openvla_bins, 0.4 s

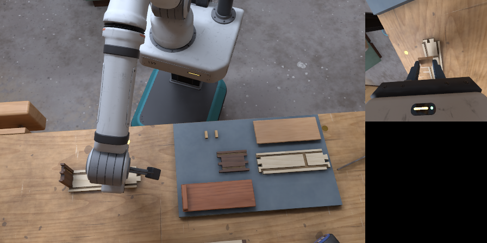R -163 122 798, -11 17 98, -7 98 -18, 34. Camera 869, 0 -41 -91

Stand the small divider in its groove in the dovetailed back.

116 127 122 111 220 87 55
